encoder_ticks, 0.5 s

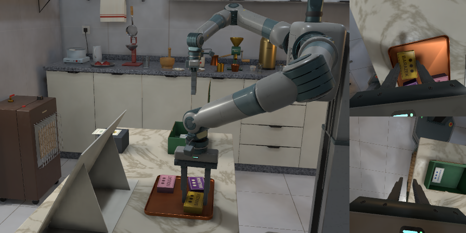R joints 115 45 -126 114 -81 67 59, 551 -259 202, 0 0 -100, -6 100 0, 35. L joints 87 81 -116 108 -100 63 119, 444 539 29, 0 0 -100, 100 -2 0, 55. Torso joints 773. Base. Camera 341 1572 595, 16 -95 -28, -99 -17 2
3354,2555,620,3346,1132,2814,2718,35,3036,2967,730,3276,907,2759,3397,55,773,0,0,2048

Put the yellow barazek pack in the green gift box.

3353,2554,620,3345,1132,2814,2717,35,3070,2993,767,3303,929,2828,3386,46,773,0,0,2048
